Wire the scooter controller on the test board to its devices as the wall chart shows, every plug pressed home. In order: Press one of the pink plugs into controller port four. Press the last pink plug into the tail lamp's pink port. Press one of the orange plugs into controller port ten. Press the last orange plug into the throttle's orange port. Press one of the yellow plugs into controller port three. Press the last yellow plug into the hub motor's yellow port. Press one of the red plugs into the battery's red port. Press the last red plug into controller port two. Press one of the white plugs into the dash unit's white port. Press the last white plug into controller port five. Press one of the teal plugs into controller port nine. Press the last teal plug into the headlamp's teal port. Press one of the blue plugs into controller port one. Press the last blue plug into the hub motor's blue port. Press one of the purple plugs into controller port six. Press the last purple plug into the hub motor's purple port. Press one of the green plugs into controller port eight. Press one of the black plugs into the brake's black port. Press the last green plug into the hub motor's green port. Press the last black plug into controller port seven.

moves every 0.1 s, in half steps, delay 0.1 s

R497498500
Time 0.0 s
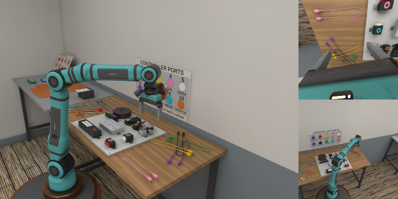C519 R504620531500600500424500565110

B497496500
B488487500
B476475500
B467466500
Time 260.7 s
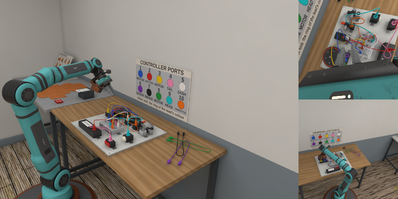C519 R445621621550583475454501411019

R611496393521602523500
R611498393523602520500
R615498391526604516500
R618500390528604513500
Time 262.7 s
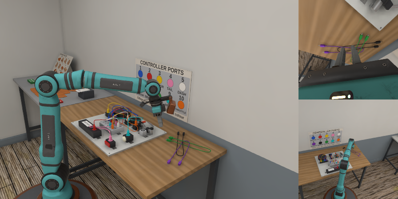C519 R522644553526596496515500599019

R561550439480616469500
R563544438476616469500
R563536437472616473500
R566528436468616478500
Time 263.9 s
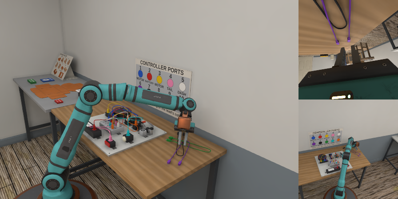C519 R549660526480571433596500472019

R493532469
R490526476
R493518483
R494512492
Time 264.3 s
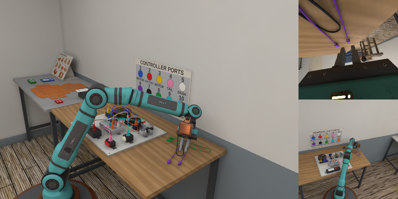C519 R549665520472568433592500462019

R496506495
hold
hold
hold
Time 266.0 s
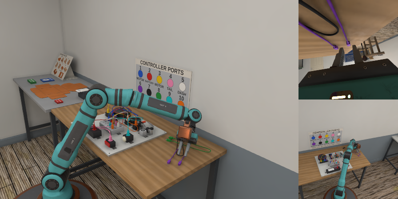C519 R547670516469567432591500459027

R484532464
R485524472
R489514481
hold
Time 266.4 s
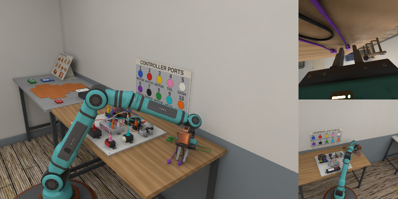C519 R545675511468566432591500458027

R496502495
hold
R497498499
hold
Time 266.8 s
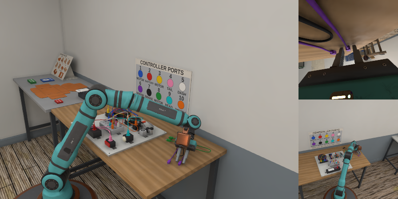C519 R545675510468566432591500458027

hold
R497496499500502500473
hold
hold
hold
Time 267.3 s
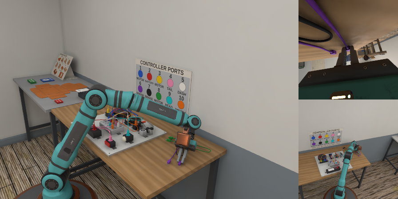C519 R545675510468566432590500457012

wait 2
R496488502500498500500
R495476503500496500500
R488452512499490498500
R481426525499484498500
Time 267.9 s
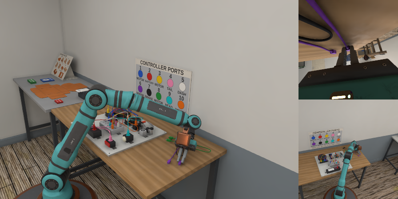C519 R545674510468565432591501458012

R465396544499476498500
R451372564500470500500
R437354580500472500500
R428344591500478500500
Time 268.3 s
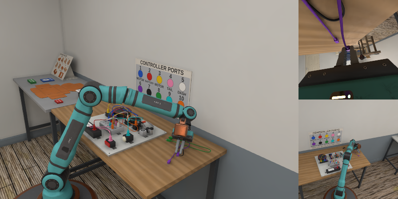C519 R541662516475565428595500467012

R422340596500486500500
R423338591500490500500
R426338568500488500500
R433340532500484500500
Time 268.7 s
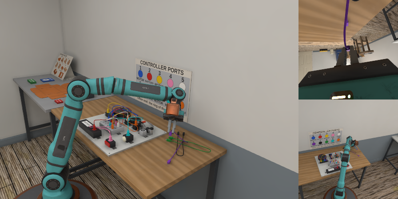C519 R529635531484565426598500478012

R442346480500478500500
R452352432500472500500
R464360390500472500500
R468362363498476500500
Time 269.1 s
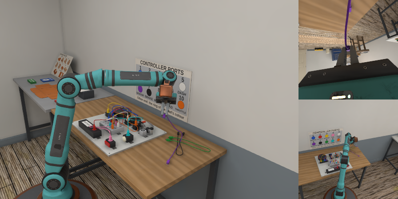C519 R521613529492566425599500489012

R473364350498484498500
R475362347498490498500
R485358358500490498500
R495352376502484500500
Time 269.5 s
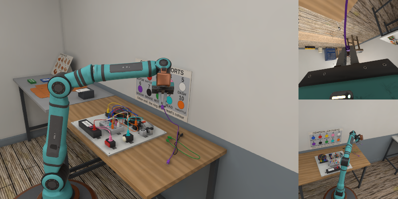C519 R518595510498566425600500498012

R511350406506472500500
R522354438510460500500
R529366469514448501500
R533382491516438501500
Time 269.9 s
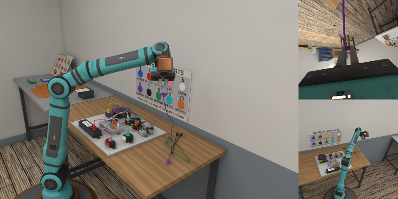C519 R519573493506568427600500509012

R534400505519432505500
R532414514519430507500
R530426519520434509500
R527432519518438508500
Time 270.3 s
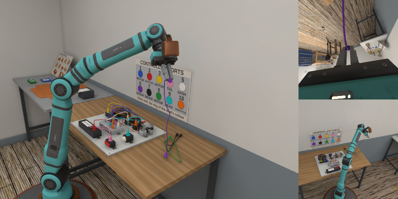C519 R524557493526575440591501541012

R522442522516444509500
R519452522513450509500
R514460524509458507500
R510468522507466507500
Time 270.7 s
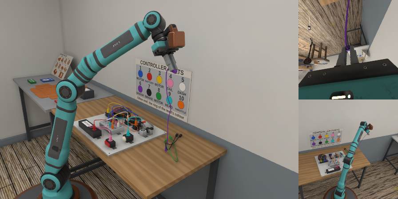C519 R528548496538582457575500567012

R504478516
R502488509504488502500
R498492504
hold
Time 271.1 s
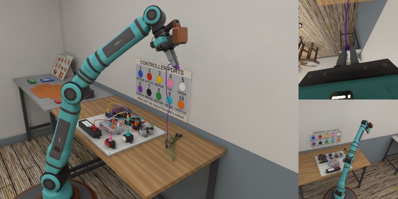C519 R530545499541584465564500577012

hold
hold
hold
hold
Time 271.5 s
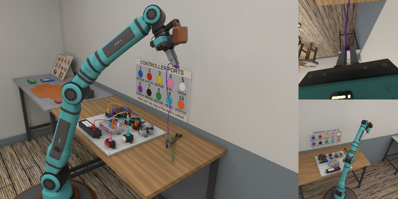C519 R530544499542584466564499577012

hold
hold
hold
hold
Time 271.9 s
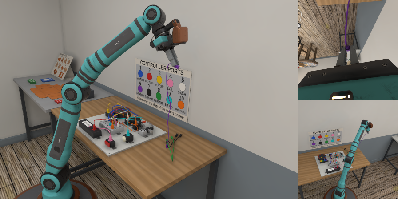C519 R530544499542584466564499577012

hold
hold
hold
hold
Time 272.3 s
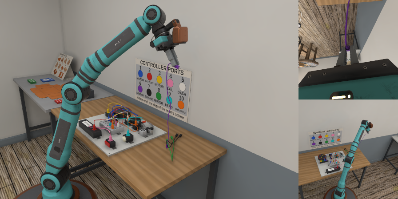C519 R530544499542584466564499577012

R493510501
R490524500
R484552506
R478574508500500500500
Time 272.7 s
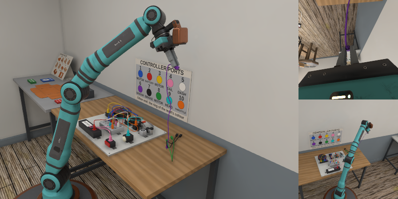C519 R530546499542584466564500577012

R475598510
R470610511
R471616511
R467616514
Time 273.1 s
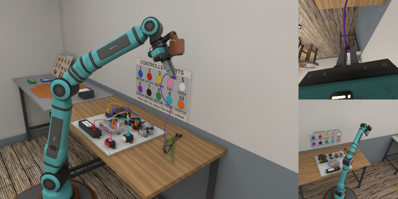C519 R527561501541584466564500577012

R460600518
R451580522
R436550529
R424524534
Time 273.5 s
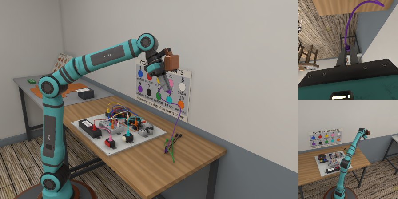C519 R522575503542584466564500577012

R417504538
R414494540
R412492539
R414490540
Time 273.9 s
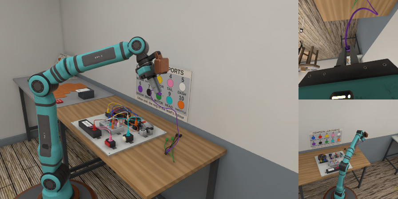C519 R511578508542584466564500577012

R417486537
R426478533
R447466523
R469450513
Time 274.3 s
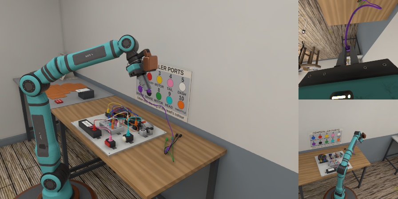C519 R499577514542584466564500577012

R490436503
R505428496
R512422493
R515420490
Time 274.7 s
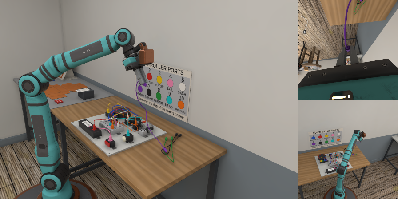C519 R496567515542584466564500577012

R515418490
R515418490
R515418490
R515418490
